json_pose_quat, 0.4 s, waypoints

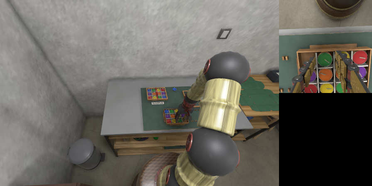R 391 -286 54, 0 0 -100, 27 96 0, 46. Base. Camera 49 163 943, 60 -20 -77, -31 -95 0
{"arm": {"position": [0.391, -0.286, 0.054], "rotation": [0.001, -0.135, -0.991, 0.000], "gripper": 0.046}, "base": [0.000, 0.000, 0.000]}

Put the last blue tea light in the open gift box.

{"arm": {"position": [0.414, -0.296, 0.069], "gripper": 0.052}}
